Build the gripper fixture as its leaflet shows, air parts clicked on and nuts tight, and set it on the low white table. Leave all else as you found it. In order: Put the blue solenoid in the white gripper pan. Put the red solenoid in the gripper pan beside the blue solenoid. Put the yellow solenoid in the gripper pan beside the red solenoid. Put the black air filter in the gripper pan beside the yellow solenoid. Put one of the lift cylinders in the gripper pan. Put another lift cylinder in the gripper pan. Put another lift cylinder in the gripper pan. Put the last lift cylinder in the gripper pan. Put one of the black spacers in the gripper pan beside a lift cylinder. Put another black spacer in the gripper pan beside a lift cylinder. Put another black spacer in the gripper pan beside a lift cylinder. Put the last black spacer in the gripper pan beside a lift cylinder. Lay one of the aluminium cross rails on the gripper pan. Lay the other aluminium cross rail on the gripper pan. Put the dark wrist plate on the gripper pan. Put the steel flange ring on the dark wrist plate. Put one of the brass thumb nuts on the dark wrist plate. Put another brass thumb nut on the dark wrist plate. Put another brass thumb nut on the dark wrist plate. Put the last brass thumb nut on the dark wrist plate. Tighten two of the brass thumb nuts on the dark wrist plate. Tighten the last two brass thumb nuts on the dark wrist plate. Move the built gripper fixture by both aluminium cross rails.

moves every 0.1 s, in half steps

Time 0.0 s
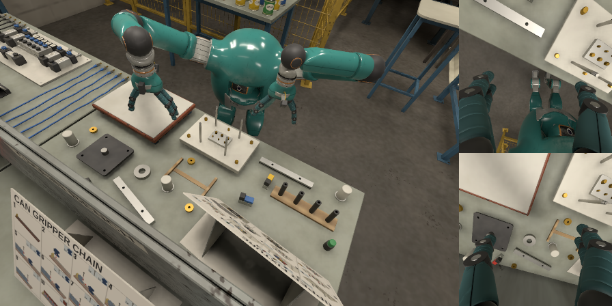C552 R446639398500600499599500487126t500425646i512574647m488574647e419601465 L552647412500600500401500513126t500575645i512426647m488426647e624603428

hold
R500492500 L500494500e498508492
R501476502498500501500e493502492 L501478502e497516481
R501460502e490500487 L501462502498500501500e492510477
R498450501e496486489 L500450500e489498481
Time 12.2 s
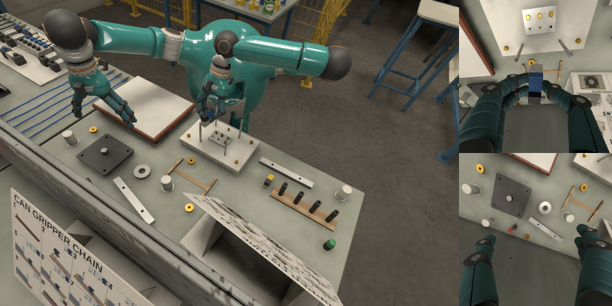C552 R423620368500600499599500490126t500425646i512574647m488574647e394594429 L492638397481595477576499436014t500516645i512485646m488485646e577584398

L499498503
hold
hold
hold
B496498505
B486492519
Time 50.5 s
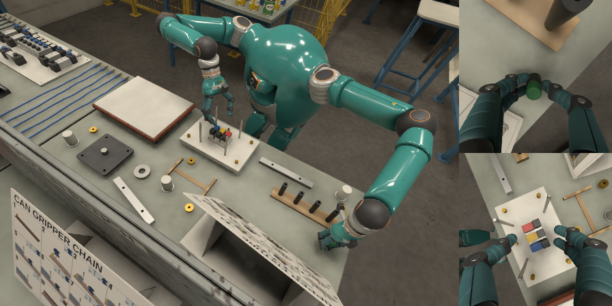C552 R503647408525589463416500445060t500461645i512538647m488538647e447608491 L594684307500600500600500497017t500517645i512483647m488483646e637607366

R465402540507572505500 L500496500i500516493
R444442563508570502500 L498482501t500480491i500517494m500515495
R427480579510570501500 L497466502500504500500
R419506586509570500500 L486452512500514500500
R419516586509570500500 L473442526500524500500i500517493m500515494
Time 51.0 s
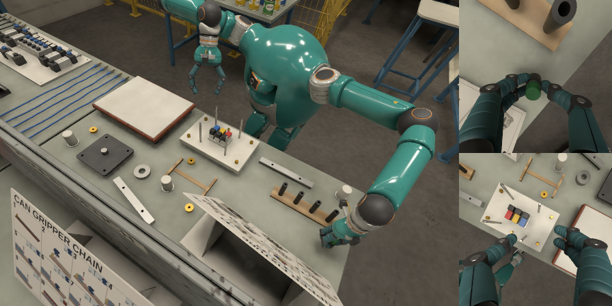C552 R486633425497593463400500509060t500461645i512538647m488538647e447593508 L592677308500600500600500492016t500516645i512483647m488483646e638606366

R418520587511570499500e494492581 L452444545500534500500
R419522586510570497500 L432452563500540500500
R419520586509570495500 L417460578500544500500
R419520584509570495500 L410466584500546500500
R420522583508570493500 L408470585502548499500
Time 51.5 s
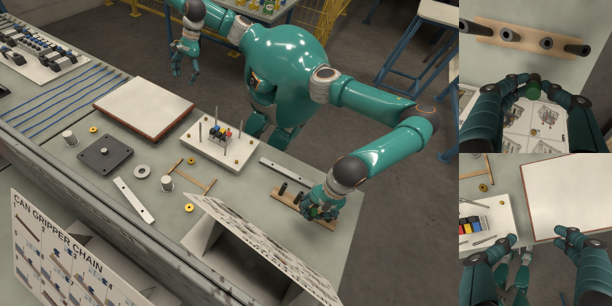C552 R463639449481596479428500569060t500461645i512538647m488538647e446594530 L574664326500600499590500456016t500516645i512483646m488484646e637604366

R419522584507570492500 L408470585502548499500
R417520585505570493500e514508575 L409470587501548502500
R418520587505570493500 L407470588501548502500e441494476
R419518584502568492500 L412470590502548499500e432490476
R419522584502568492500 L417470594502546499500
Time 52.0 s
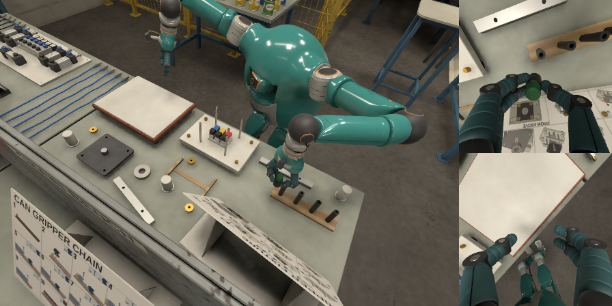C552 R440645473481598497486501599060t500461645i512538647m488538647e449598550 L549656351500600499560499420016t500516645i512483646m488484646e623603360

R417522585501570493500 L425470601503546501500
R419520584500570491500 L437470608501548502500
R417518585498568492500 L449468615501548502500
R417520585496568493500 L458470617502546499500e426480498
R417522585496570493500 L461470620502548499500e418474504
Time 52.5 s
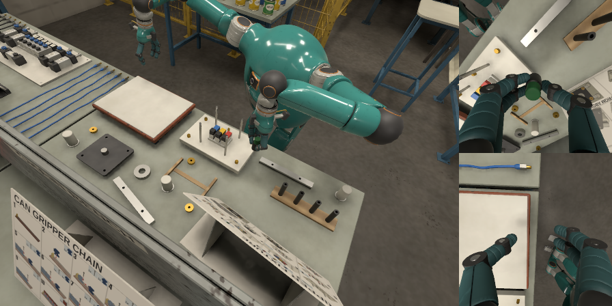C552 R417651497491600505550500586060t500461645i512538647m488538647e454602562 L532648381500600499519499402016t500516645i512483646m488484646e602600357

R417522585496568493500 L464470621502548499500
R421520580495564496500 L464470621503548501500
R429520574495560498500 L465470618503546501500
R439522563495552498500 L467472614500544500500
R449524553495544498500 L470476606500542500500
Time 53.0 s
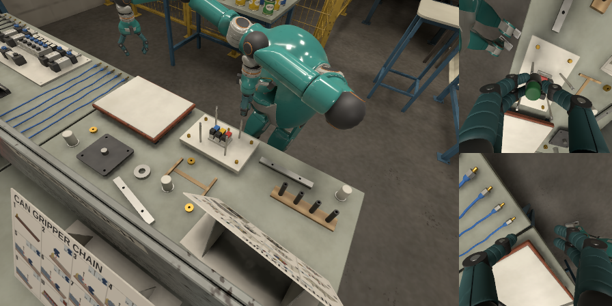C552 R397657519500600502590499543060t500461645i512538647m488538647e455604565 L522639414500600499474499403016t500516645i512483646m488484646e575593362

R467528535496532500500 L472484591503536501500
R481530520498522501500 L478492576503530501500e438484537
R492522507 L486506553501522502500
R498514501500504500500 L491518533500516500500
L494520515502508499500
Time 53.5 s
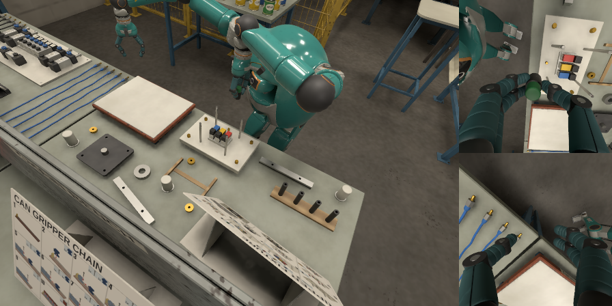C552 R391663524500600500597500526060t500461645i512538647m488538647e454605565 L517639432500600499450499413016t500516645i512483646m488484646e559590371

R499502498 L497512504
L500506500
hold
hold
hold
B501497505
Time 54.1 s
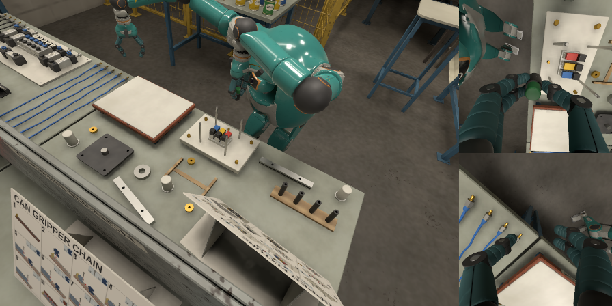C552 R391664524500600500597500526060t500461645i512538647m488538647e454606565 L517641433500600500450500414016t500516645i512483646m488484646e558591371

B502493513
B504488522
R498502501 B505484530
B507479538
B509475546
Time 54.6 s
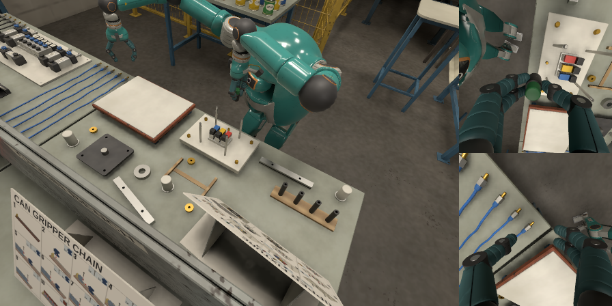C552 R383663511500600500594500535060t500461645i512538647m488538647e441605557 L516641431500600500458500409016t500516645i512483646m488484646e563591374

B510472552
B511470557
B512468562
B512466565
B513464567
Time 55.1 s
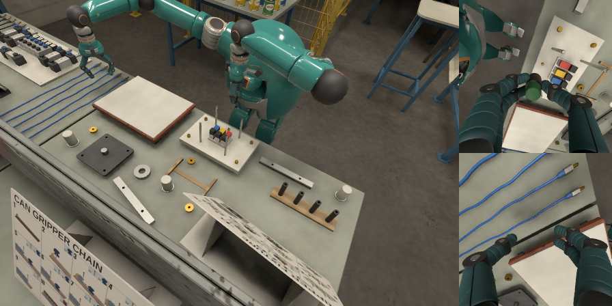C552 R367663475500600500584500555060t500461645i512538647m488538647e414605534 L514641428500600500479500402016t500516645i512483646m488484646e573591382

B513464567
B513465567
B513466566
B512467563
B511469558
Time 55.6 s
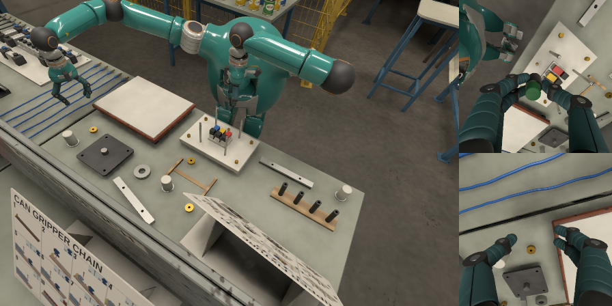C552 R358664432500600500567499574060t500461645i512538647m488538647e389605501 L513641423500600500505500400016t500516645i512483646m488484646e582591394

Lt500481492i500518492 B510472553
B509475546
B507479540
B506483532
B504488523
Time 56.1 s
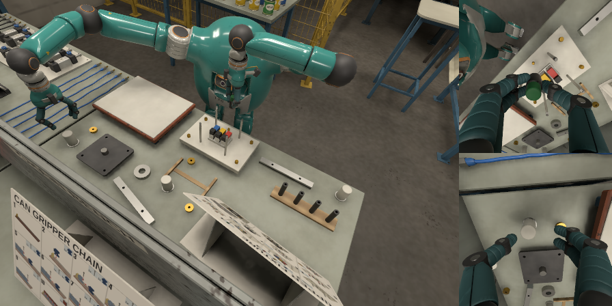C552 R359664403500600500554499584060t500461645i512538647m488538647e378606476 L513641420500600500521500402016t500516645i512484646m488484646e586591403

B502492514
B501497506
hold
hold
hold
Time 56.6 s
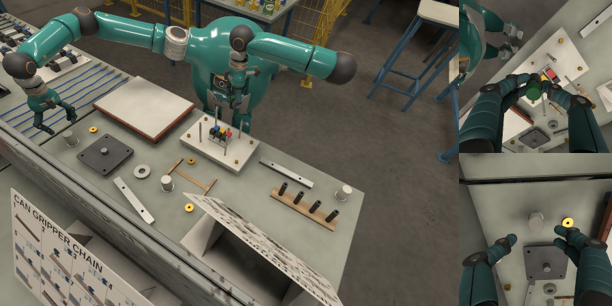C552 R360663399500600500552500586060t500461645i512538647m488538647e377605472 L513641420500600500524500403016t500516645i512484646m488484646e586591404

hold
R497518506t500501501i500499500m500499500 L498492501
R495532512500502500500t500504500i500497499m500497499
R494528510t500500501i500499500m500499500 L498526501
R496514505t500501500 L497566502500502500500
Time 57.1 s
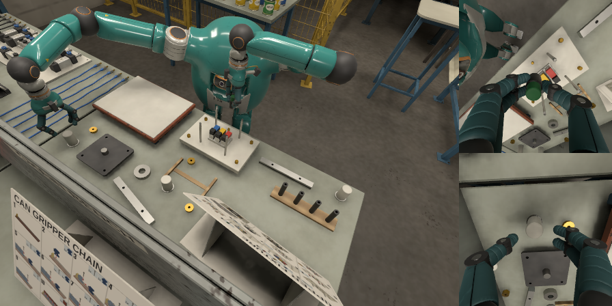C552 R359668400500600500552500585056t500463645i512536646m488536646e376606473 L513642420500600500524500403016t500516645i512484646m488484646e586592404

R498506501t500499500 L498584501
L499582503500502500500
L497572504
L497560502
L500546500
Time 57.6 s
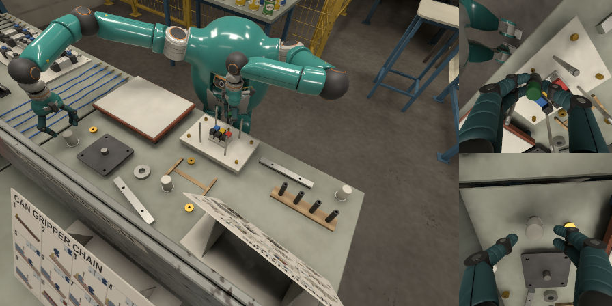C552 R359669400500600500552500585058t500462645i512537647m488537647e376606473 L512663421500600500523500403016t500517645i512484646m488484646e584603400

L501536502
L500524500
L500512500
L500504500
hold
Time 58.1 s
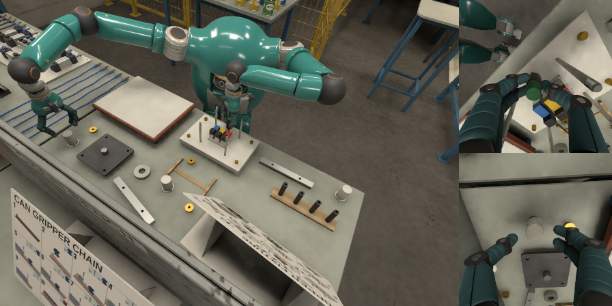C552 R359669400500600500552500585058t500462645i512537647m488537647e376606473 L512669421500600500522500403016t500517645i512484646m488484646e584606399

hold
L500504504
L500508509
L499508507
L499506503
L500504500
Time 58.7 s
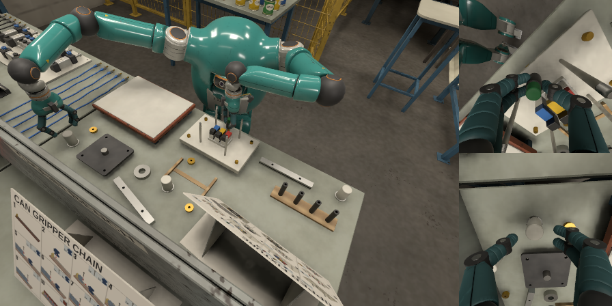C552 R359669400500600500552500585058t500462645i512537647m488537647e376606473 L512670422500600500523500403016t500517645i512484646m488484646e583607399

hold
hold
hold
L501500497503500501500
L501502497
L502506499
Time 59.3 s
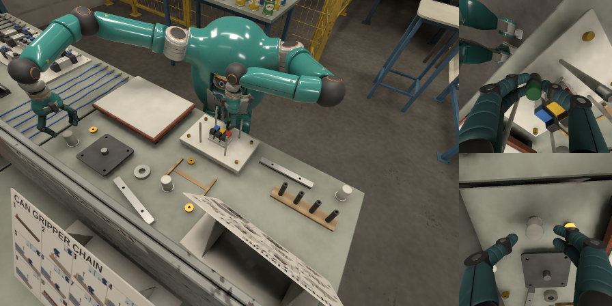C552 R359669400500600500552500585058t500462645i512537647m488537647e376606473 L512671421500600501523501403016t500517645i512484646m488484646e584608399

L500510500
L500512500
L500512500
L501510502
L500510500
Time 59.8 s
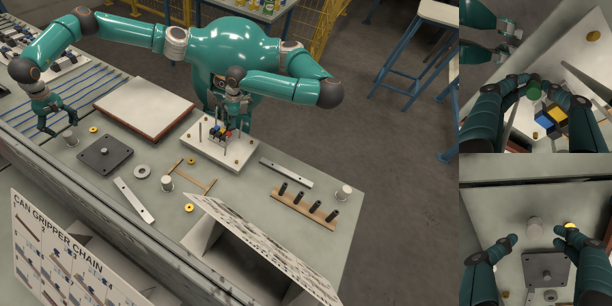C552 R359669400500600500552500585058t500462645i512537647m488537647e376606473 L512674422500600501523501403016t500517645i512484646m488484646e584609398

L500512500
L500512500
L500514500
L500518500
L501522502
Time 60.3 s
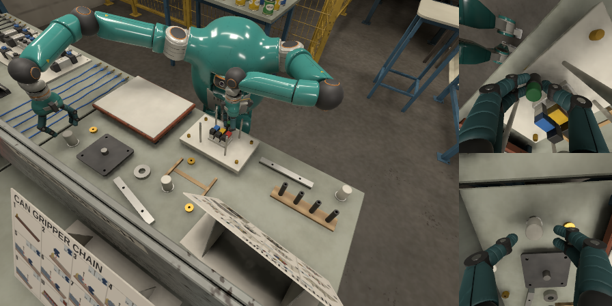C552 R359669401500600500552500585058t500462645i512537647m488537647e376606473 L512675422499600501523501403015t500516645i512484645m488484646e584610398

L503524501t500480491i500516495
L499500498500500500500
L500500500
hold
L500502500
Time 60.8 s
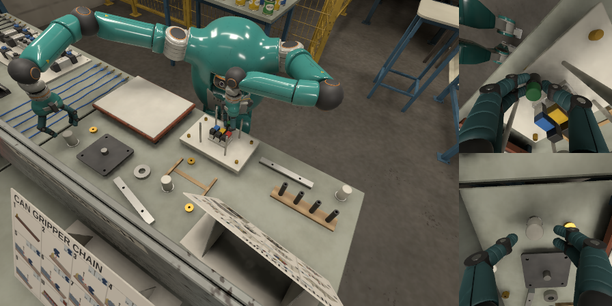C552 R359669401500600500552500585058t500462645i512537647m488537647e376606473 L512675421499600500522501403016t500516645i512483646m488484646e584610398

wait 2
L502498499
L502494499
L500494500
hold
L500494500500502500500
hold
L500496500500500500500
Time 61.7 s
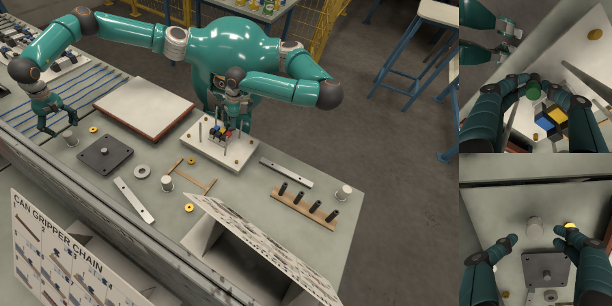C552 R359669400500600500552500585058t500462645i512537647m488537647e376606473 L512675421500600501522501402016t500516645i512483647m488483646e584610398

L500500500
hold
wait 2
R500484496499506498500 Lt500483493i500515494m500513495
R498470485497514495500 Lt500493497i500506498m500506498
R499470457492534490500 Lt500501500i500499500m500499500
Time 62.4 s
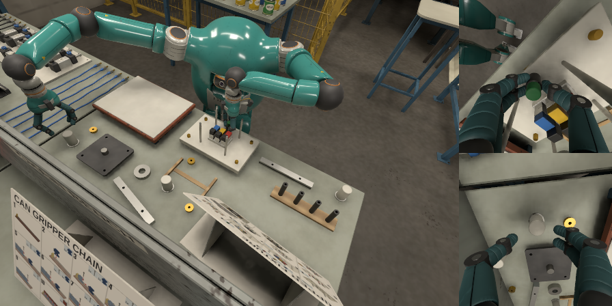C552 R358665398503600498560500580058t500462645i512537647m488537647e377606472 L512675422500600501522501402017t500517645i512483647m488483646e584610398

R500482427485556485500 Lt500502500i500498500m500498500
R501492415481564486500 Lt500503500i500497500m500497500
R500498418479564487500 Lt500503500i500496500m500496500
R500506429481556490500 Lt500506500i500494500m500494500
R499512441483546494500 L500496500
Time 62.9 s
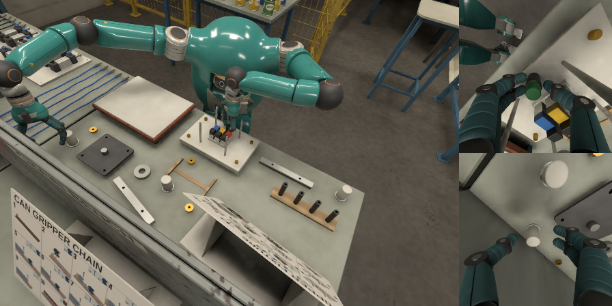C552 R359664377509597478593500537058t500462645i512537647m488537647e379609461 L512675421500600501522501402028t500522645i512477647m488477646e584610398

R501520461486534496500 L500480500t500504500i500497500m500497500
R501526481492522498500 L500460500
R502520495496510500500 L502440499
R500512500 L502424499
R500506500500500500500 L500404500
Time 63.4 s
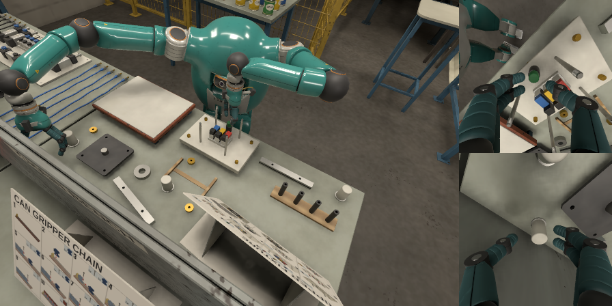C552 R359669372506596471597500523058t500462645i512537647m488537647e379610461 L513659421499600501522501402032t500525645i512475647m488476646e585603400

R500502500 L504392500499500498500
L525394495
L550410491
L579452486
L602496482
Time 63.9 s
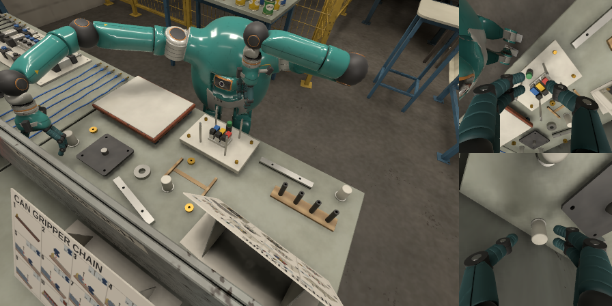C552 R359669372507596471597500523058t500462645i512537647m488537647e379610461 L526638419499600500522500402032t500525645i512475647m488476646e596593407

L604526481
L594536484e599526546
L577538487
L563538490
L542538493
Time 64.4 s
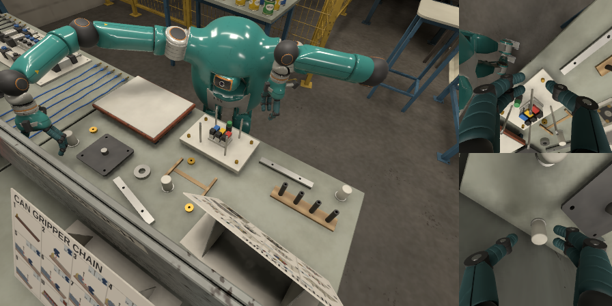C552 R359669372507596471597500523058t500462645i512537647m488537647e379610460 L548648416499600500522501402032t500525645i512475647m488476646e621600418

L522532495
L508524498
L503514501
L500506500
hold
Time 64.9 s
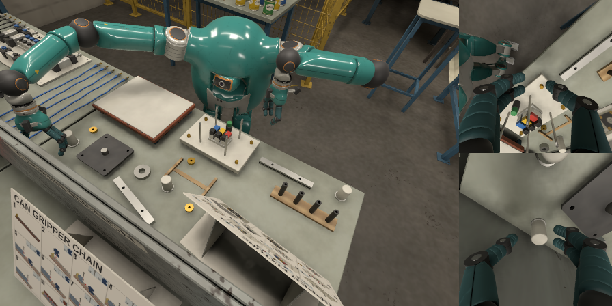C552 R359669372507596471597500523058t500462645i512537647m488537647e379610460 L550652415500600500522500402032t500525645i512475647m488476646e624603420

hold
R507482501500510500500
R515468498500520500500
R526484490500532500500
R531510478500540500500
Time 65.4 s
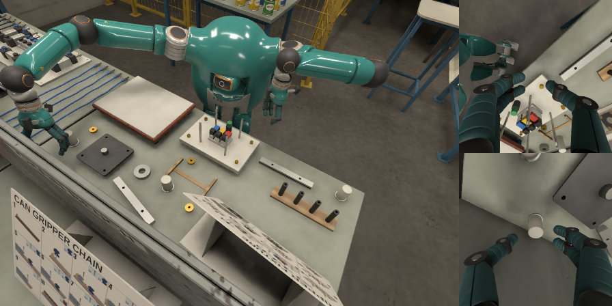C552 R363666371501596470600500505058t500462645i512537647m488537647e379608462 L550652415500600500522500402032t500525645i512475647m488476646e624603420

R514518472500528500500
R491514468
R487510477
R493506488
R495502496
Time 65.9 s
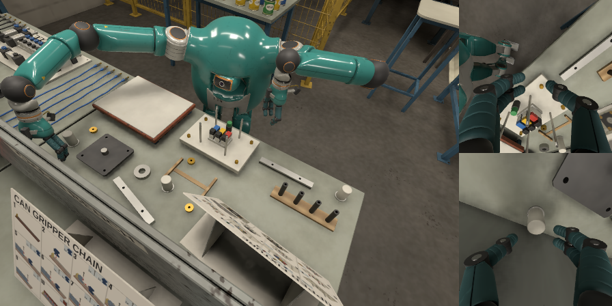C552 R362669365499596471600500497058t500462645i512537647m488537647e380611456 L550652415500600500522500402032t500525645i512475647m488476646e624603420

R499500498
hold
hold
R503510501498510501500t500504500i500496500m500496500
R503522501498522501500t500505500i500495500m500495500
R503532501500530500500t500505500i500495500m500495500
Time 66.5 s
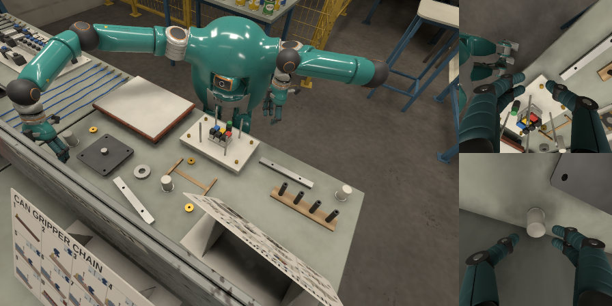C552 R363672365495595470599500486051t500466646i512534647m488534647e380611456 L550652415500600500522500402032t500525645i512475647m488476646e624603420

R503538501500534500500t500501500i500499500m500499500e501502497
R502540499500524500500t500507499i500495499m500495499e503498494
R500534500500510500500t500502500i500498500m500498500e500508496
R500526500t500506499i500495499m500495499e500508500
R499518503t500499500i500499500m500500501
